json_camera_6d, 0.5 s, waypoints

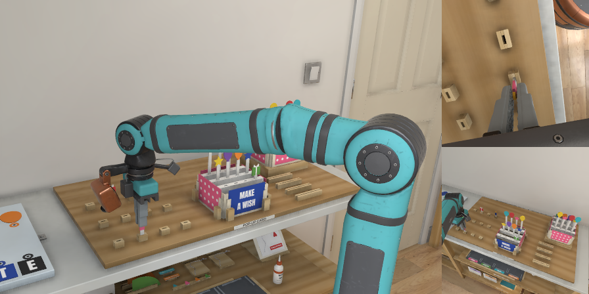R -198 182 1160, -3 94 35, 53 31 -79, 7. Base. Camera 654, 4 -94 -35
{"arm": {"position": [-0.198, 0.182, 1.160], "rotation": [0.845, -0.160, 0.510, 0.534, 0.313, -0.786], "gripper": 0.007}, "base": [0.000, 0.000, 0.000]}

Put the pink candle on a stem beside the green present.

{"arm": {"position": [-0.195, 0.164, 1.155], "rotation": [0.845, -0.160, 0.510, 0.534, 0.313, -0.786], "gripper": 0.000}, "base": [0.000, 0.000, 0.000]}
